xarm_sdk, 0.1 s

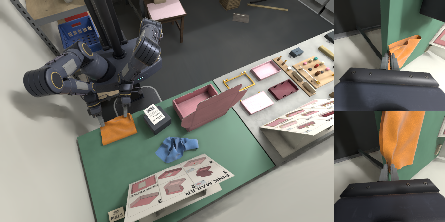R 335 -255 834, 62 -9 -78, 78 1 62, 7. L 338 -116 837, 57 -38 -73, 79 0 62, 5. Base. Camera 855 -50 1754, -42 17 -89, 42 91 -3
right.set_servo_cartesian([335.4, -255.2, 834.1, 141.5, 4.1, 87.1])
right.set_gripper_position(54)
left.set_servo_cartesian([338.2, -115.6, 837.1, 139.6, 17.6, 75.8])
left.set_gripper_position(41)
base.move(0.0, 0.0, 0.0)

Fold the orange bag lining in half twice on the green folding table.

right.set_servo_cartesian([339.4, -257.9, 854.3, 143.2, 4.7, 87.3])
right.set_gripper_position(60)
left.set_servo_cartesian([341.9, -116.1, 857.5, 141.8, 18.5, 76.5])
left.set_gripper_position(54)
